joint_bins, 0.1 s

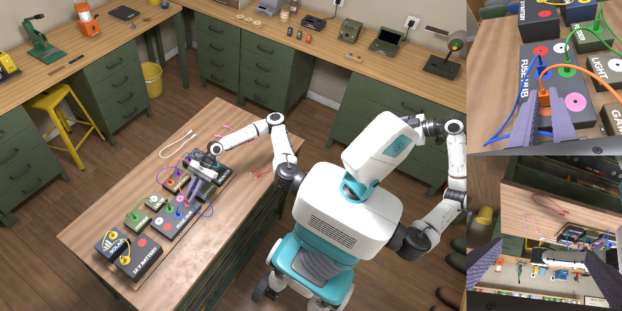R joints 85 20 -33 94 111 -97 -17, 382 21 381, -15 78 -61, -98 -19 0, 128. L joints 86 34 102 117 61 40 48, -163 589 83, -79 -1 -61, -1 100 0, 16. Torso joints 358. Base. Camera -679 -2 1325, 52 36 -77, 58 -82 1

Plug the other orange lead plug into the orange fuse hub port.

128 128 128 128 128 128 128 255 127 129 130 127 129 127 129 0 128 128 128 128
